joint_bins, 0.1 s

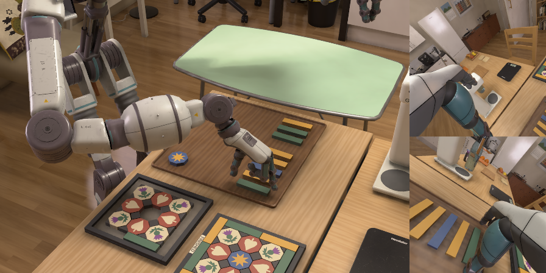R joints 77 30 -72 104 30 -70 52, 712 32 46, 0 1 -100, 94 34 0, 76, tips 22 -8 153, 21 123 155, 9 54 93. L joints 93 49 -31 106 58 -106 33, 740 325 499, 0 0 -100, -100 0 0, 119, tips 22 14 152, 30 -130 154, 6 -130 154. Torso joints 464. Camera 1594 -889 1135, -62 52 -59, 65 76 -1

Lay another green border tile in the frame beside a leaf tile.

127 128 128 127 127 130 128 163 128 128 128 128 128 128 128 128 128 128 128 128 128 128 128 128 255 128 128 128 128 128 128 128 128 128 128
